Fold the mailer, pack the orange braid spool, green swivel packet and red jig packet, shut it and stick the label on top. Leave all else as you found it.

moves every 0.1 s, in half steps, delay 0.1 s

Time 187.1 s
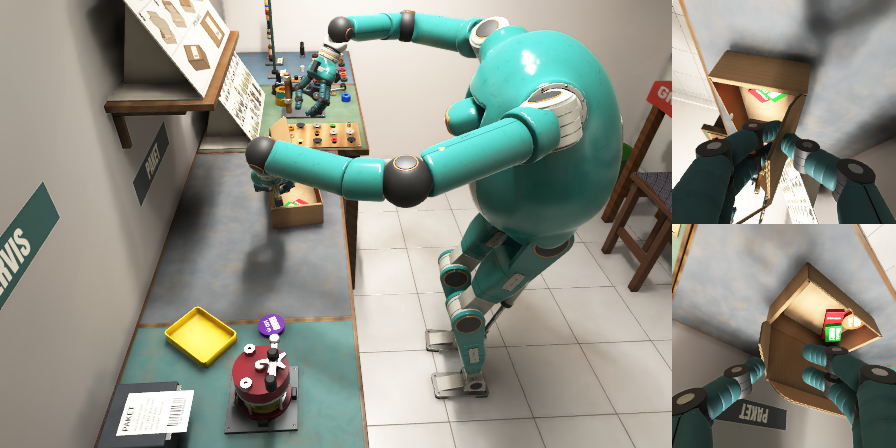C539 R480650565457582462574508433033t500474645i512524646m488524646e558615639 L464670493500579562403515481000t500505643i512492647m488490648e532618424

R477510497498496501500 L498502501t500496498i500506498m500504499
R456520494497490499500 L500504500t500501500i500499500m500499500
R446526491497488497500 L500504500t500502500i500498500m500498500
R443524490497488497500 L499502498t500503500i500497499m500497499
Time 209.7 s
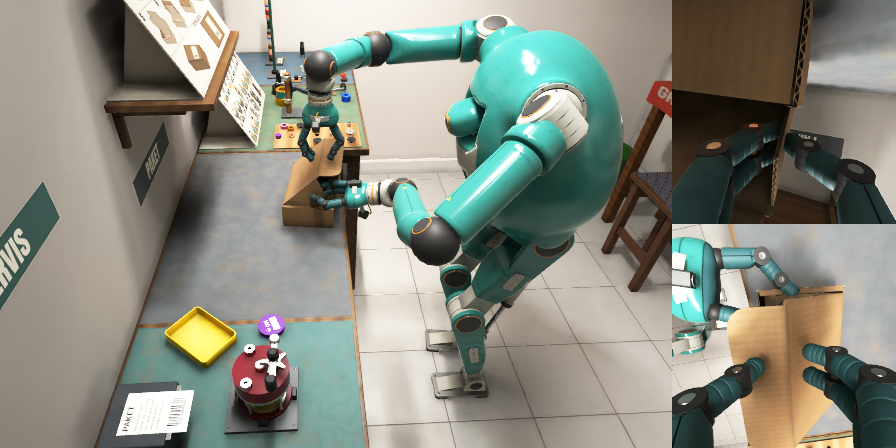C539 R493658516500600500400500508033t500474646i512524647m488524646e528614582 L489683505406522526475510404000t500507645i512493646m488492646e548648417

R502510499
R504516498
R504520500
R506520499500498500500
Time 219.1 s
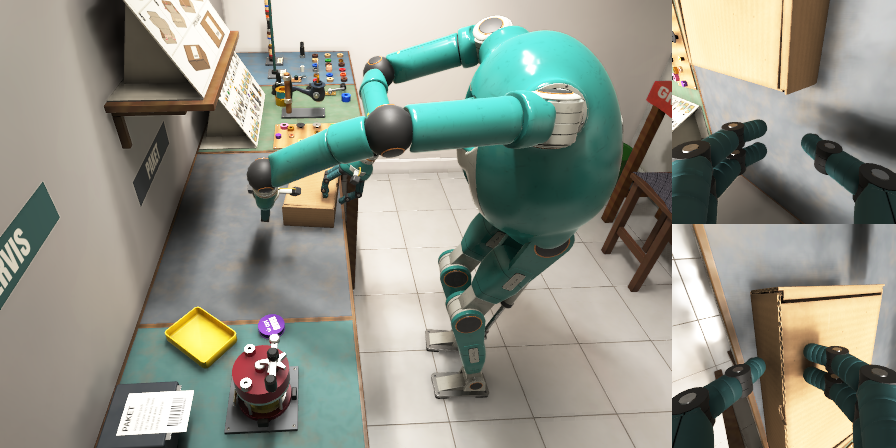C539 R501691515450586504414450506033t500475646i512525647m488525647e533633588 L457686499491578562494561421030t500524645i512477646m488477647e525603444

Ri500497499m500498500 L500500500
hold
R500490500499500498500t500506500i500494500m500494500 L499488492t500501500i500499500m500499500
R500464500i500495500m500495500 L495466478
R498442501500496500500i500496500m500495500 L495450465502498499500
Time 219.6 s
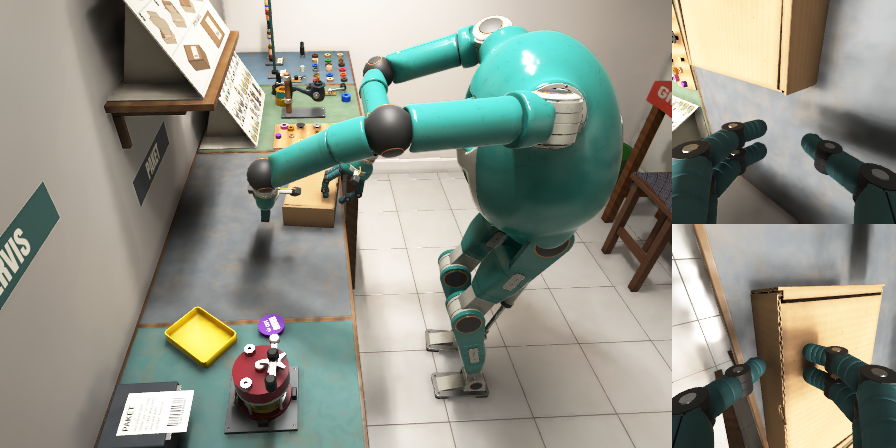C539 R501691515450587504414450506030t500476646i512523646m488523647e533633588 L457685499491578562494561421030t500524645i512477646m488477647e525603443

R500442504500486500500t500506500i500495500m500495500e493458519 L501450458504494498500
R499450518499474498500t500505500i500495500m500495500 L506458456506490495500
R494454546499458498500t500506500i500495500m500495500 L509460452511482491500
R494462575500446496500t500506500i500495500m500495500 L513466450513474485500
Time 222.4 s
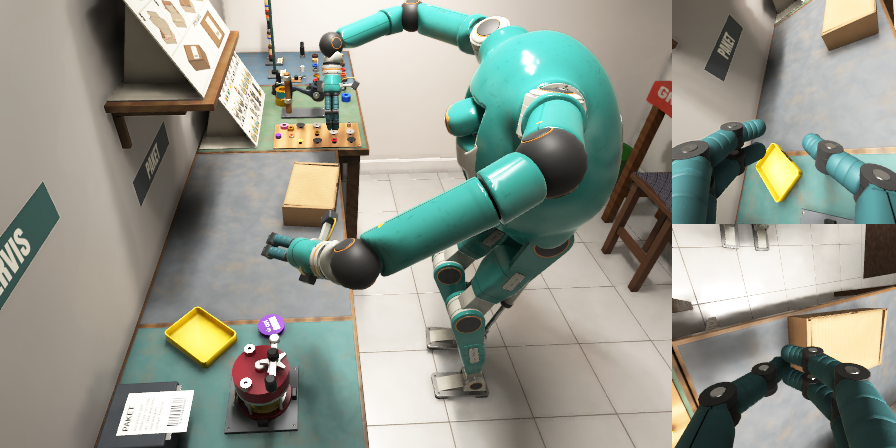C539 R499669577503588453493453412000t500497645i512506646m488505646e562608643 L477649410450556566578562508032t500525645i512476647m488476647e574585386

B501501500
B502504500
B503508499
B505513498
B507518498
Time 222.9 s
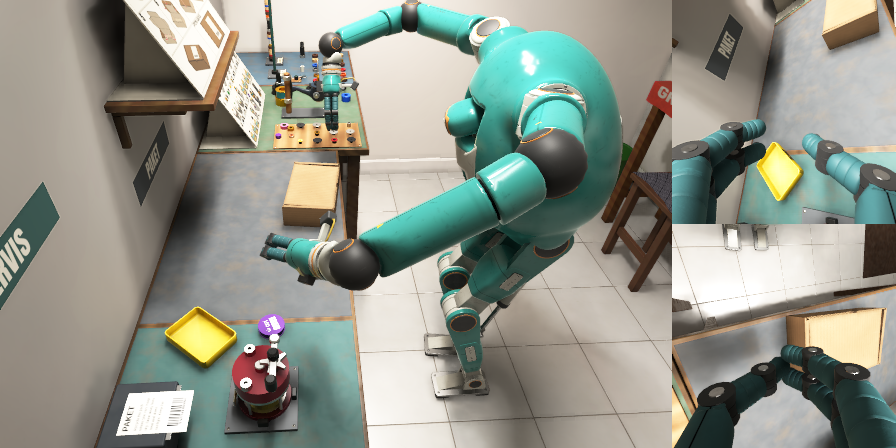C539 R499669576503588452493453412000t500497645i512506646m488505646e562608642 L476649408450556566578562508032t500525645i512476647m488476647e573585385

B509522498
B510525498
B512529497
B513532497
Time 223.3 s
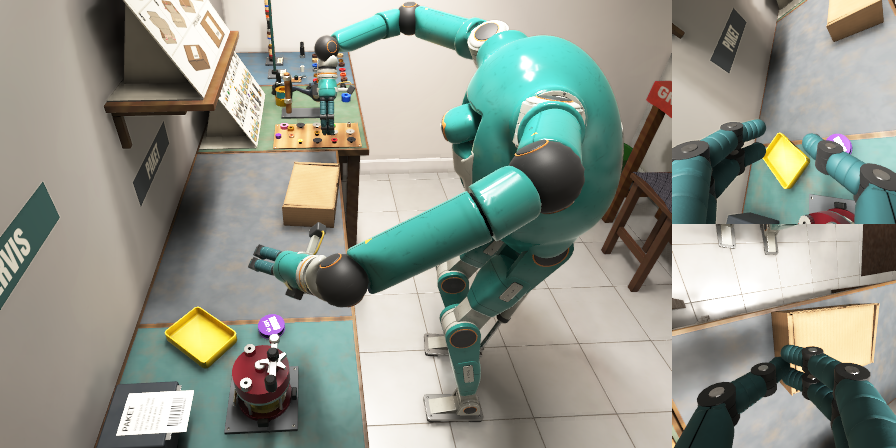C539 R495669568503588452492453412000t500497645i512506646m488505646e559608633 L472649400450556566578562507032t500525645i512476647m488476647e568585376

B513534497
B514535497
B515536496
B515537496
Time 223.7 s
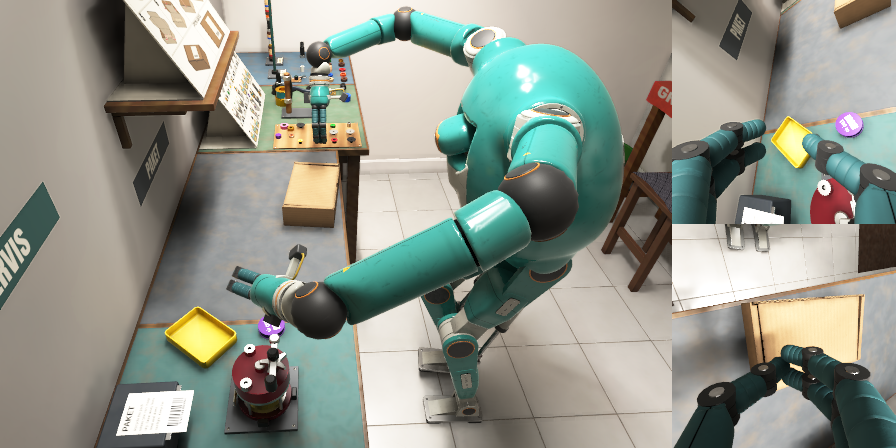C539 R489669554502588453491453412000t500497645i512506646m488505646e553608619 L464649387451556567578562507032t500525645i512476647m488476647e560585363

B515538496
B515537496
B515536497
B514534497
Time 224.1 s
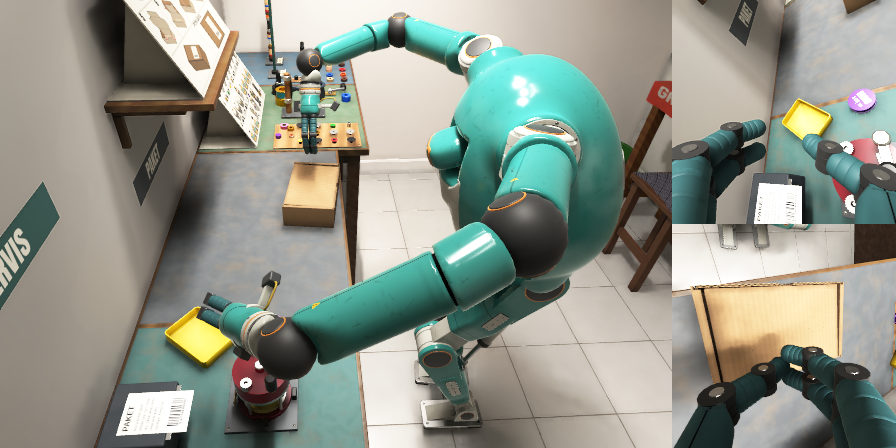C539 R483669540502588453490453412000t500497645i512506646m488505646e548608604 L456649373452556568579562506032t500525645i512476647m488476647e551585347

B512532497
B511529497
B510525497
B509521498
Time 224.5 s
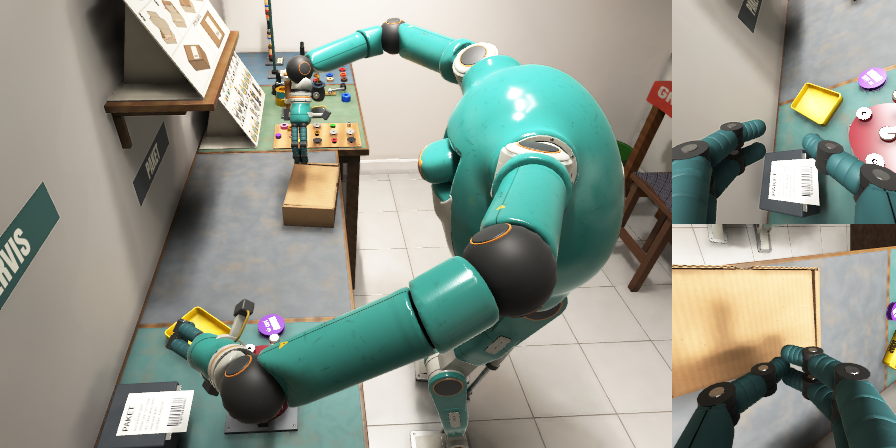C539 R477669527501588453490453412000t500497645i512506646m488505646e542608591 L448649361452556568579562505032t500525645i512476647m488476647e544585334

B507518498
B506514499
B504509499
hold
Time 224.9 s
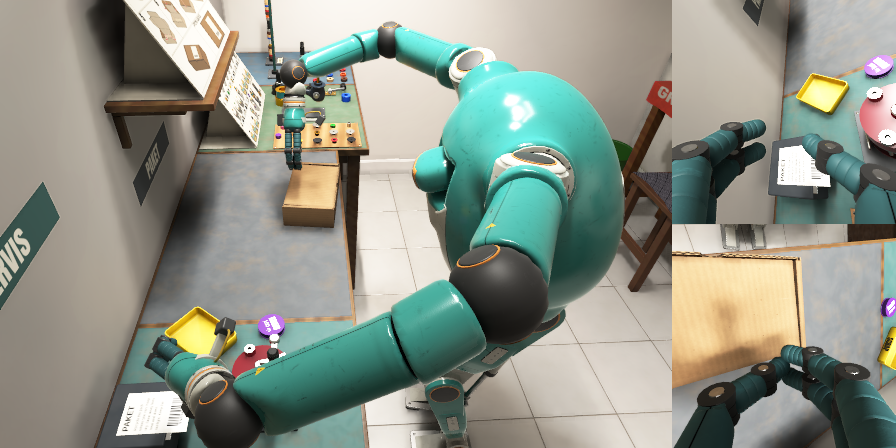C539 R473669520501588453489453412000t500497645i512506646m488505646e539608583 L444649353453555568579562504032t500525645i512476647m488476647e539585326

hold
hold
hold
hold
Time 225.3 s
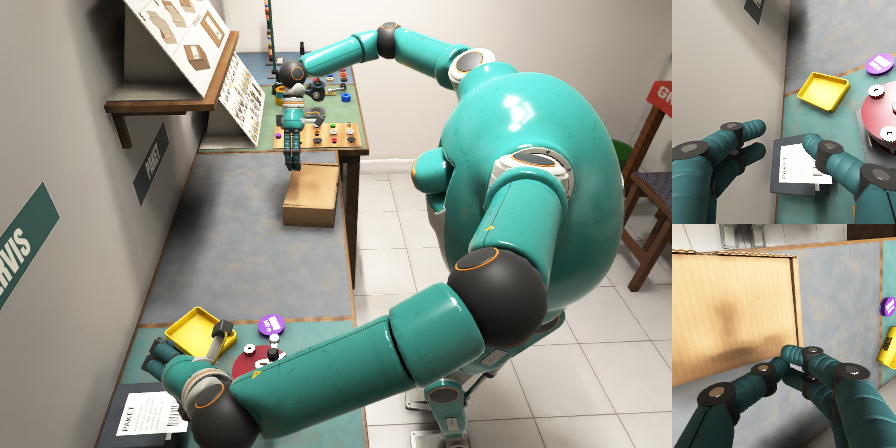C539 R473669520501588452489453413000t500497645i512506646m488505646e539608583 L444649353453556568579562504032t500525645i512476647m488476647e539585326

hold
hold
R505502531 L493538508492494501500
R511502559500498500500 L487578515485488505500
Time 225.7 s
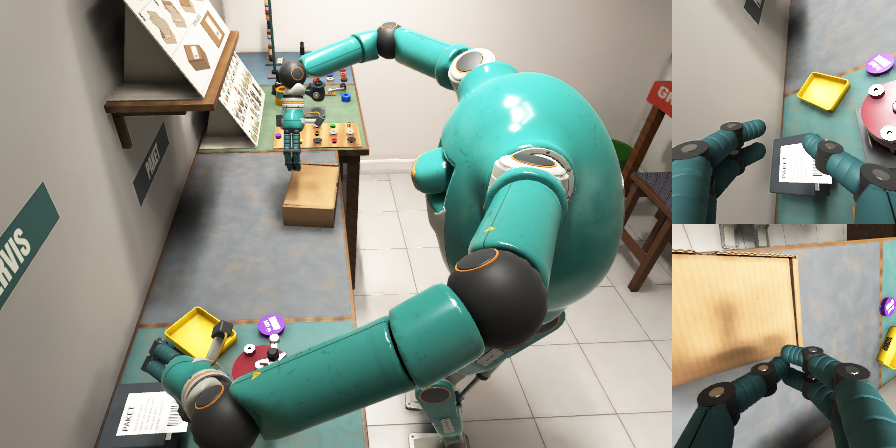C539 R473669520501588452489453413000t500497645i512506646m488505646e539608583 L443649353453556568579562504032t500525645i512476647m488476647e539585326

R512504571 L488590516480484505500
R512502571500496500500 L492582510482486504500
R514504570 L495574504488492503500
R511504569502498499500 L499570498
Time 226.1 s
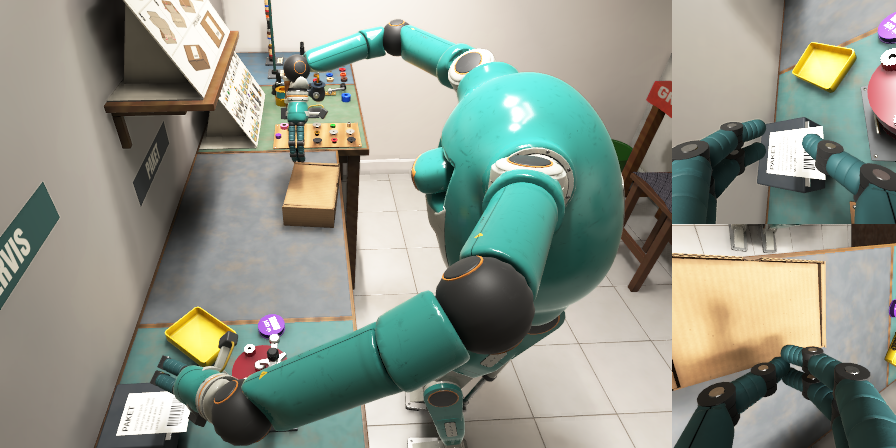C539 R476670535502588452491453412000t500497645i512506646m488505646e547607587 L441668356444562556576565504032t500525645i512476647m488476647e535590326

R511504569502498499500 L501562497
R511504569 L500554500
R513504569500496500500e514490507 L500532500
R512502565
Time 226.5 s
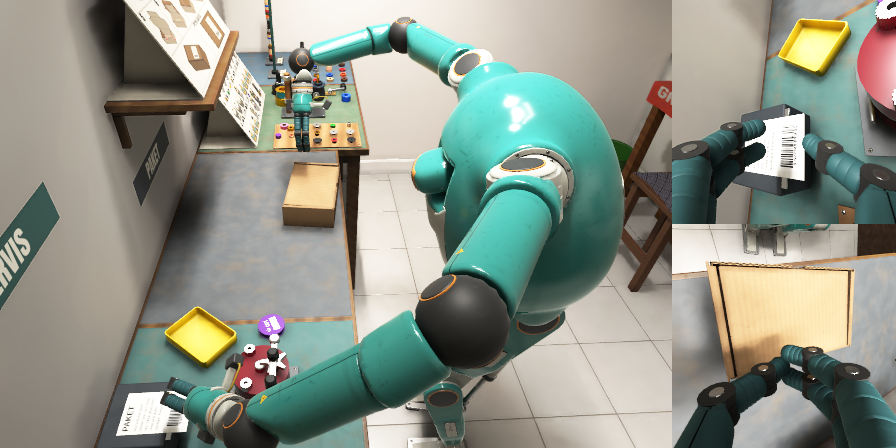C539 R478671548502588453492453412000t500497645i512506646m488505646e550606589 L441680356444562555576565504032t500525645i512476647m488476647e532596327

R507500541 L500500500
hold
hold
hold
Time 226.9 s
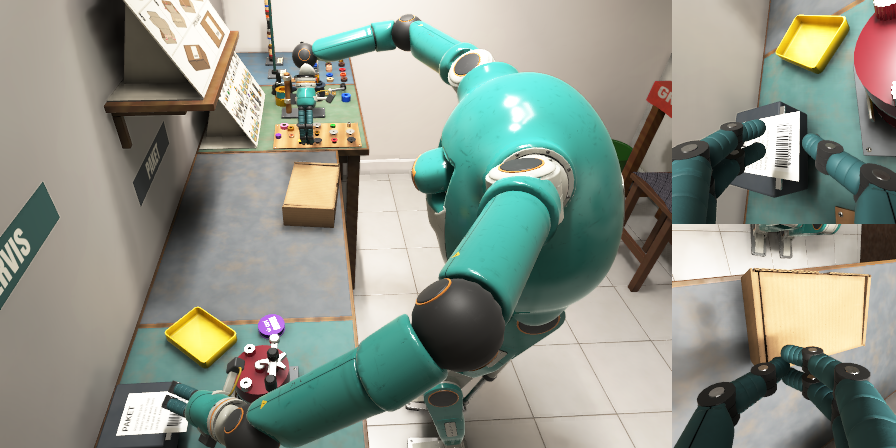C539 R480671557503588452493453412000t500496645i512506646m488505646e552605589 L441681356444562555575566504032t500525645i512476647m488476647e532597327

R500500500 L496520502
L491538504
L479536503
L469520499
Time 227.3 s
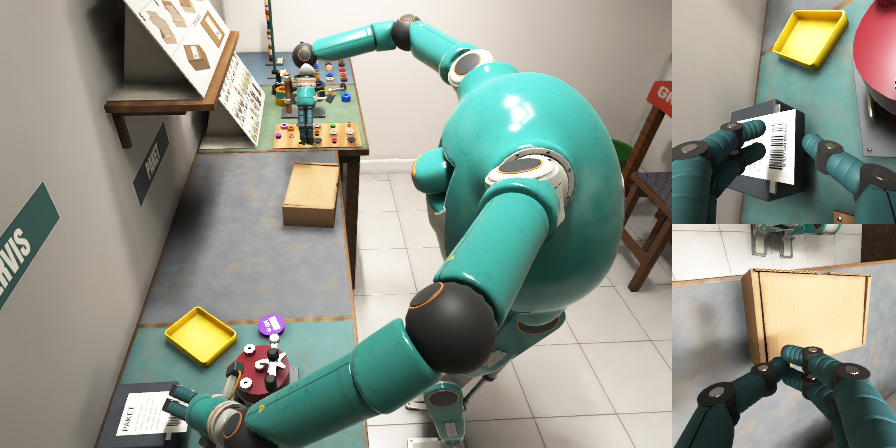C539 R480671557503588453493453412000t500496645i512506646m488505646e552605589 L440686356444562555576565504032t500525645i512476647m488476647e530600328

L466508498
L469502499
L482500499
L493500499
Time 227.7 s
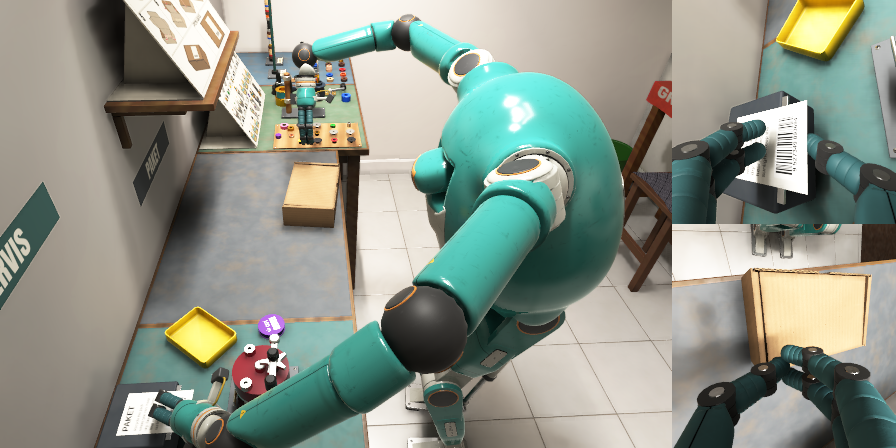C539 R480671557503588453493453412000t500496645i512506646m488505646e552605589 L433688356444562555576565504032t500525645i512476647m488476647e524604332

hold
hold
Lt500497500i500504500m500505500
L503498501t500496500i500505500m500506500
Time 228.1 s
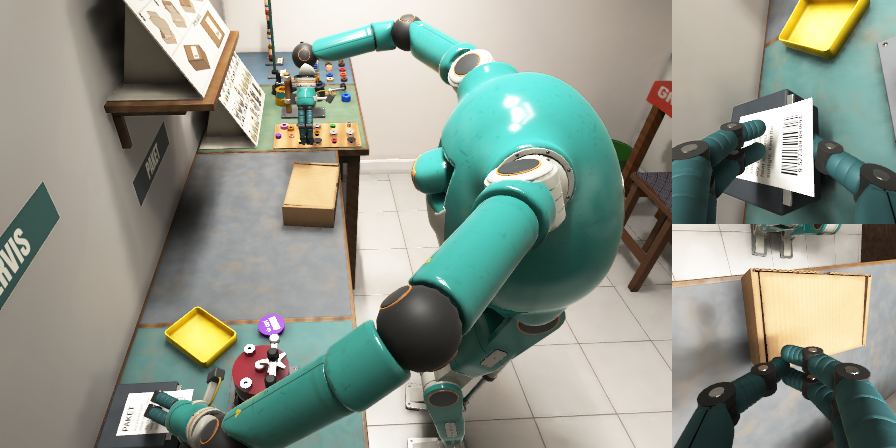C539 R480671557503588453493453412000t500496645i512506646m488505646e552605589 L432688356444562555576565504032t500525645i512476647m488476647e523604332

hold
L504496498t500496500i500505500m500506499
L504496498t500496500i500505500m500506499
Lt500496500i500505500m500505500
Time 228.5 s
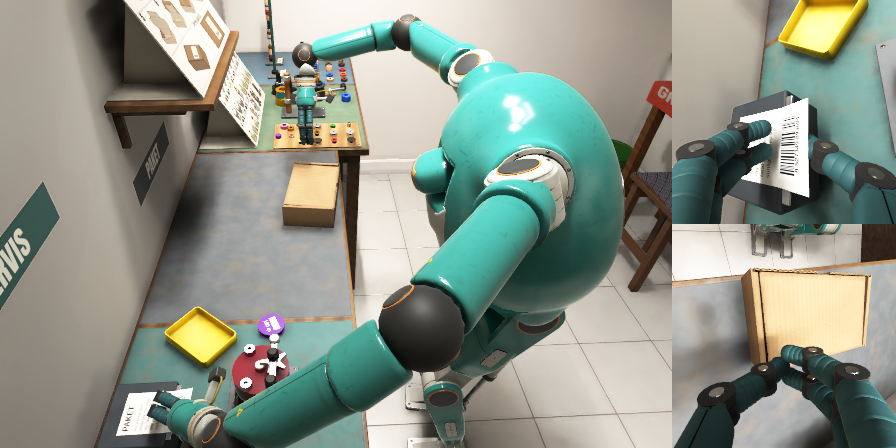C539 R480671557503588453493453412000t500496645i512506646m488505646e552605589 L433688356444562555576565504021t500520645i512482647m488483647e524604332

L503498501t500496500i500505500m500504500
L503496501t500496500i500505500m500504500
Lt500496500i500505500m500505500
L500498500t500496500i500505500m500505500
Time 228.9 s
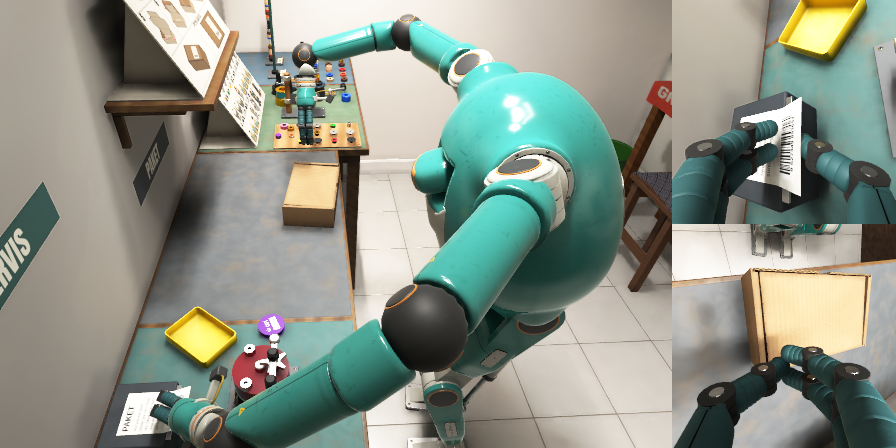C539 R480671557503588453493453412000t500496645i512506646m488505646e552605589 L434687356444562555576565504010t500516645i512487647m488488646e525603331

L496490500t500496500i500505500m500505500
L489480500t500496500i500505500m500505500
L487472499t500496500i500505500m500504500
L487470499t500496500
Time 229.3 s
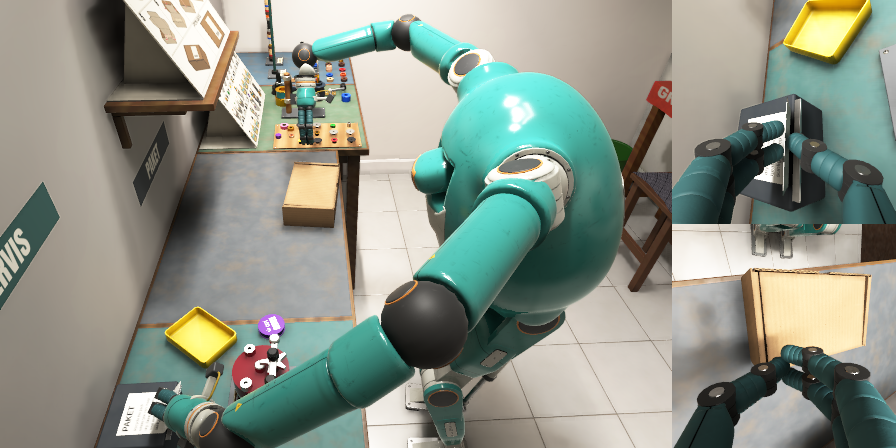C539 R480671557503588453493453412000t500496645i512506646m488505646e552605589 L432684356444562555576565504001t500511645i512493647m488494647e524602331

L485462500t500495500i500501500
L485458500t500499500i500503499
L489454500t500496498i500506497m500504498
L497450499t500494496i500508496m500507496
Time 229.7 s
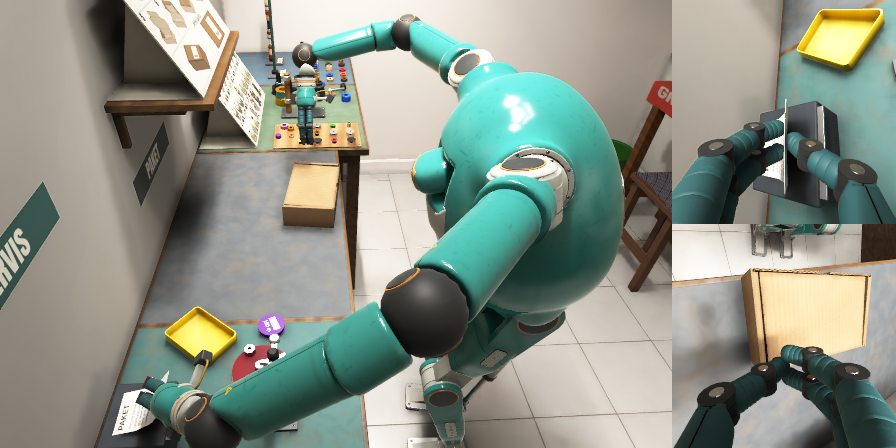C539 R480671557503588453493453412000t500496645i512506646m488505646e552605589 L429676356444562555576565504000t500510646i512493647m488495647e524598332

L502446499i500506497m500506497
L501448502i500505498m500506498
L500466500500502500500
hold
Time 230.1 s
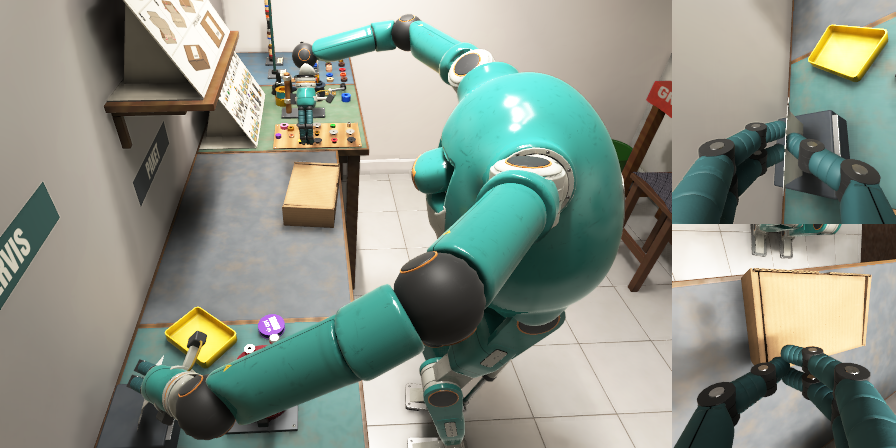C539 R480671557503588453493453412000t500496645i512506646m488505646e552605589 L429665356444562555575566503000t500510645i512495646m488496646e527591331

Li500504499
hold
L500498504
L505492522498500505500
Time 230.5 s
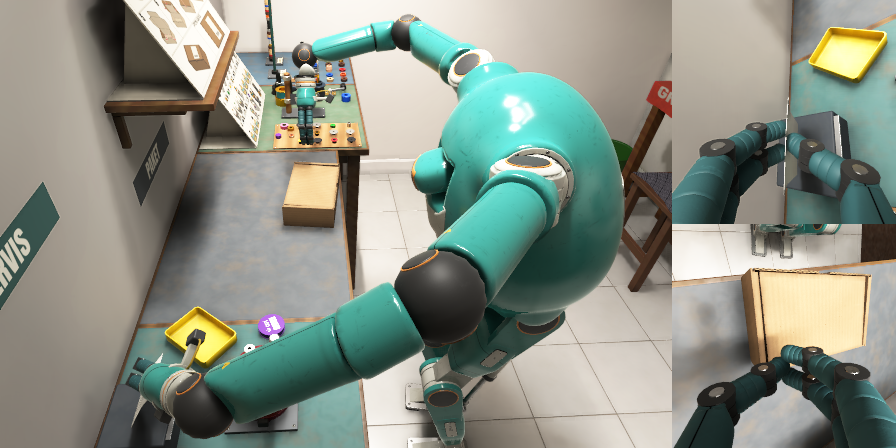C539 R480671557503588453493453412000t500496645i512506646m488505646e552605589 L429664356444562555575566503000t500510645i512495647m488497646e527591331

L514486542496500511500
L518482555495500513500
L520480565496500515500
L525480574496502515500
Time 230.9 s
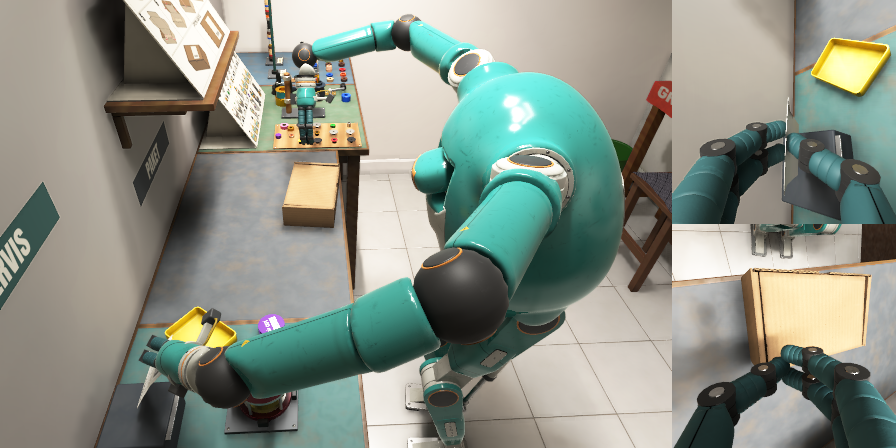C539 R480671557503588453493453412000t500496645i512506646m488505646e552605589 L432661365439559553570572501000t500510645i512495647m488497646e531588329

L528482582498504516500
L529484590501504513500
L532488595505504506500
L532492602510504502500
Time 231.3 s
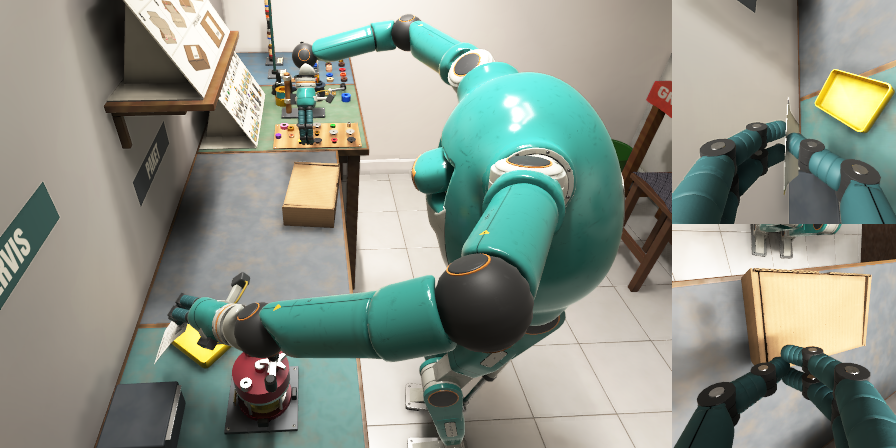C539 R480671557503588453493453412000t500496645i512506646m488505646e552605589 L438657384434552554562578500000t500510645i512495647m488497646e536587326

L532498602512504497500
L532504602511504495500
L532504602511504495500
L534508601508502494500
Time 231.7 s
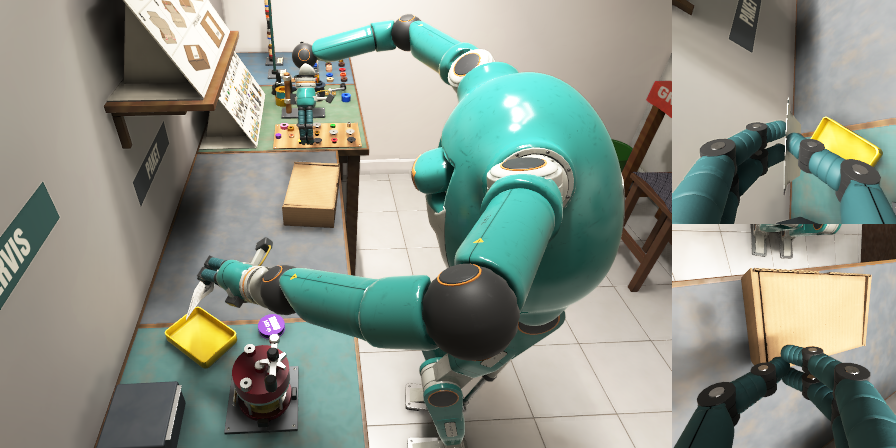C539 R480671557503588453493453412000t500496645i512506646m488505646e552605589 L446656406437549560564577504000t500510645i512495647m488497646e534591327

L533506599505502496500
L534508601499502498500e453520528
L534510601492502501500
L533508603486504508500
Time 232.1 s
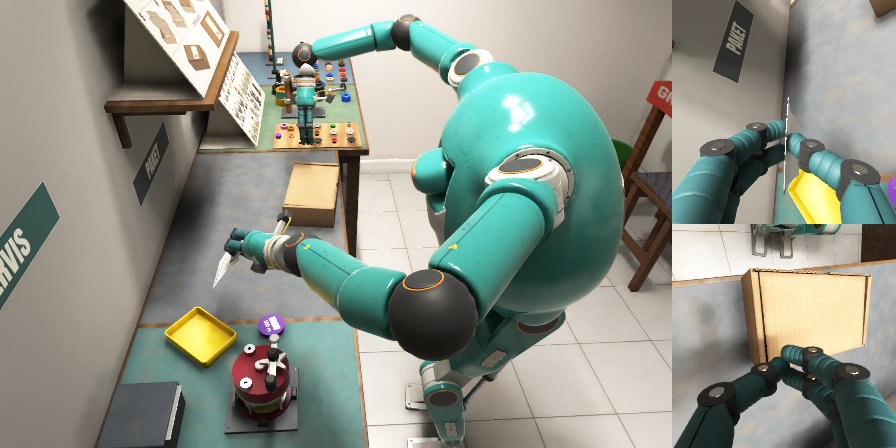C539 R480671557503588453493453412000t500496645i512506646m488505646e552605589 L454658428439549562565576505000t500510645i512495647m488497646e526597331

L533508603477502512500
L533506603471502518500e418510585
L534506601466504522500e416504606
L533508599462504523500e420506624
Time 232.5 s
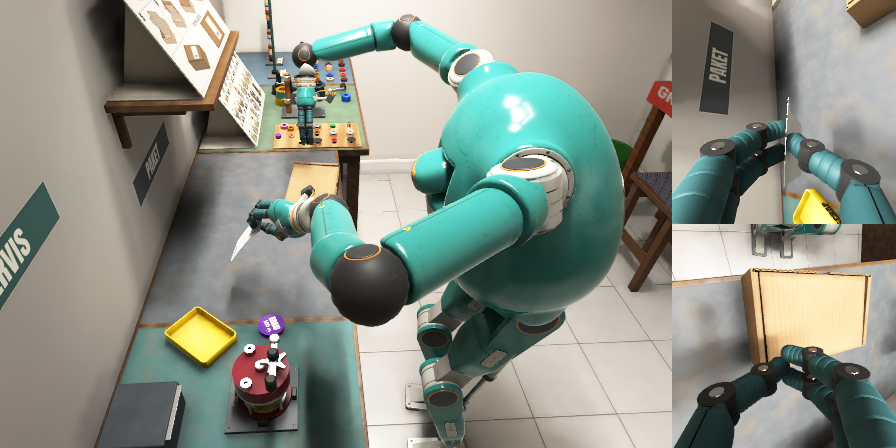C539 R480671557503588453493453412000t500496645i512506646m488505646e552605589 L461659450434552554556582490000t500510645i512495647m488497646e510601345

L532508600462502523500e428508637
L530506601467502524500e441508647
L531508602471504519500e458508646
L531510602481504515500e475514634
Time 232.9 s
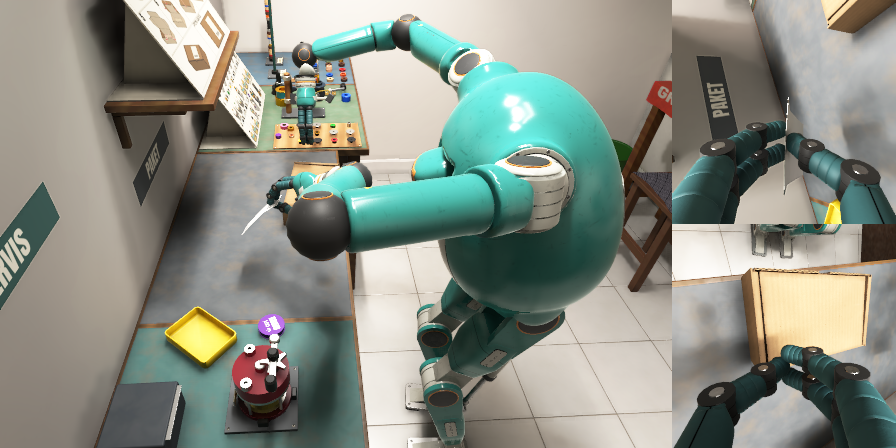C539 R480671557503588453493453412000t500496645i512506646m488505646e552605589 L469661471426552543541585467000t500510645i512495647m488497646e495602374

L531506602492504510500e488516619
L528510597502504504500e496524598
L526510592508504499500e503528580
L523508586512504497500e508528567
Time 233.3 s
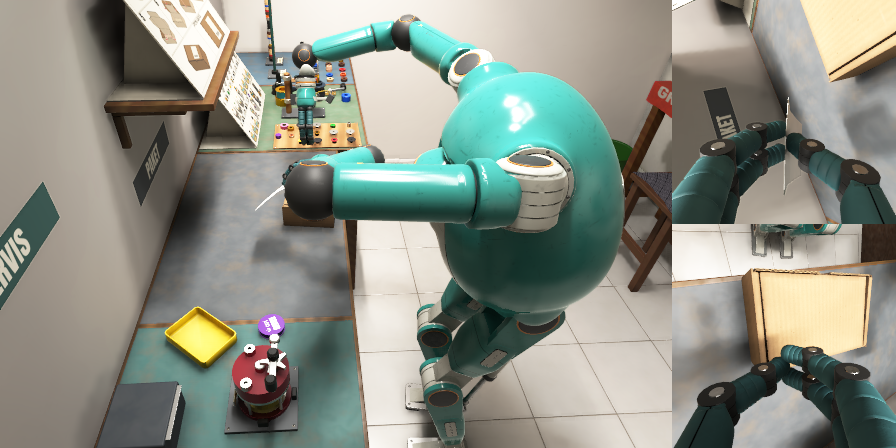C539 R480671557503588453493453412000t500496645i512506646m488505646e552605589 L475663493424549543535586462000t500510645i512495647m488497646e492606400

L523508580515504495500e510530557
L522510573519504494500e510534546
L519508568519502494500e512534541
L517506562519502494500e512530536
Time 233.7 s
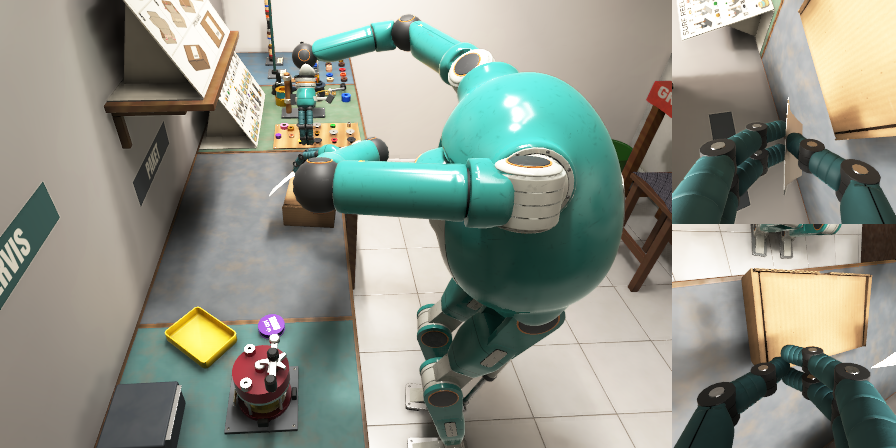C539 R480671557503588453493453412000t500496645i512506646m488505646e552605589 L481664510427547550537588472000t500510645i512495647m488497646e494613413

L516506561518502492500e513530534
L516508554517502490500e513530529
L515506553518500492500e514526527
L513506549518500492500e514526527
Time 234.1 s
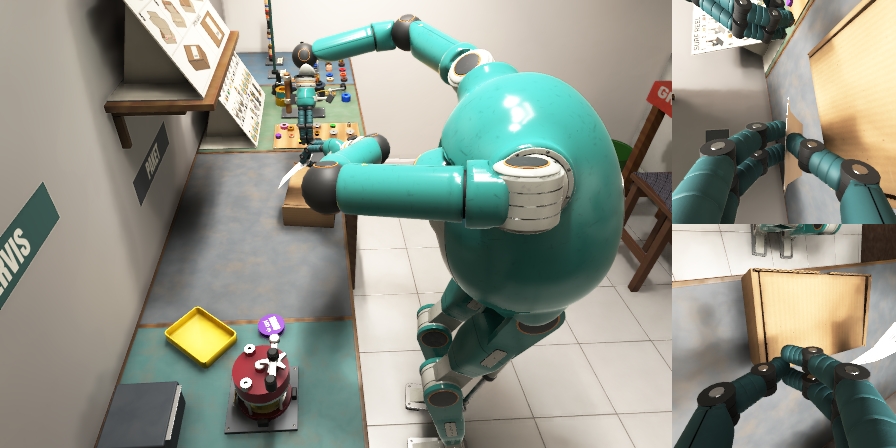C539 R480671557503588453493453412000t500496645i512506646m488505646e552605589 L484665523430545556543589483000t500510645i512495647m488497646e497619421

L512506545516500493500e513526525
L512506541516500491500e513524520
L510504537515500493500e513520518
L505502522509500496500
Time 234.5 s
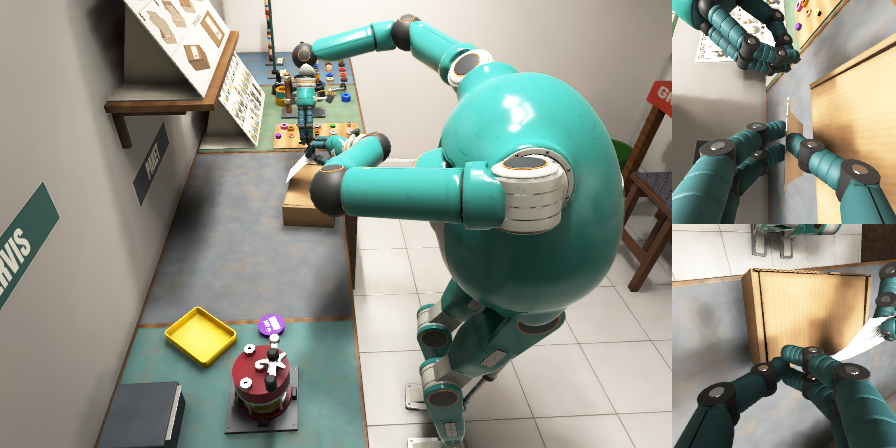C539 R480671557503588453493453412000t500496645i512506646m488505646e552605589 L487667532433542562549587494000t500510645i512495647m488497646e500625426

hold
L500500500
hold
hold
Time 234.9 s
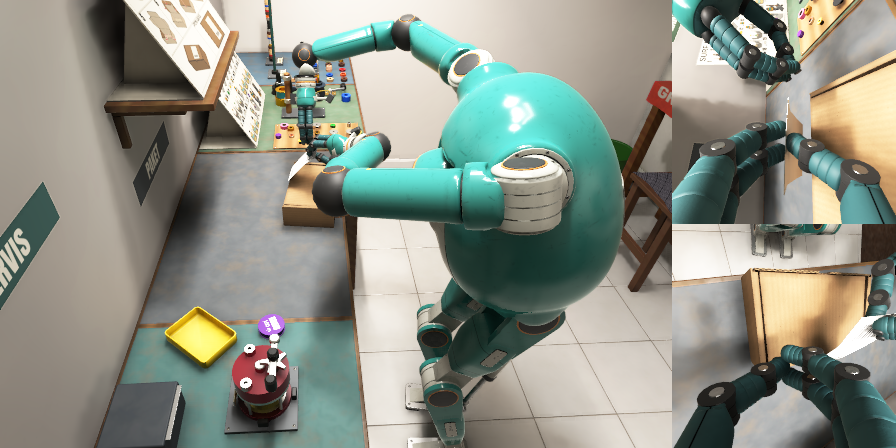C539 R480671557503588453493453412000t500496645i512506646m488505646e552605589 L488667534434541563550587496000t500510645i512495647m488497646e501626428

hold
L506516504500498500500
L510532507500494500500
L509536505500494500500
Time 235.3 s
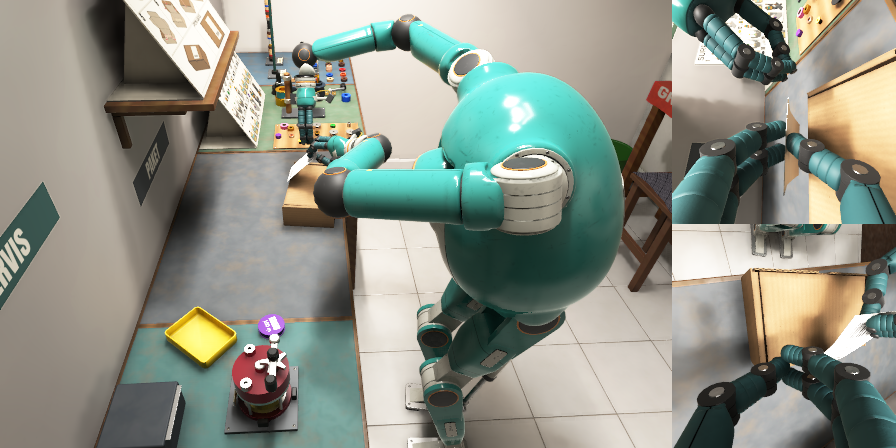C539 R480671557503588453493453412000t500496645i512506646m488505646e552605589 L489669535433541562550586497000t500510645i512495647m488497646e502627428

L505532502500496500500
L511530500500498496500i500503499m500506497e509514505
L516530497499500492500e508510503
L521530497500500491500e506512499
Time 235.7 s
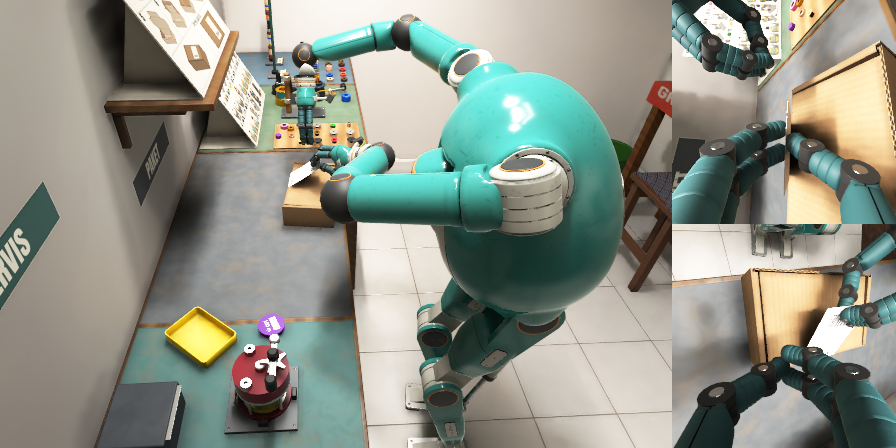C539 R480671557503588453493453412000t500496645i512506646m488505646e552605589 L491676535432542560552585498000t500510645i512495647m488497646e505632431

L519530498500500489500
L515530500499500487500
L509526500500500489500
L504516500
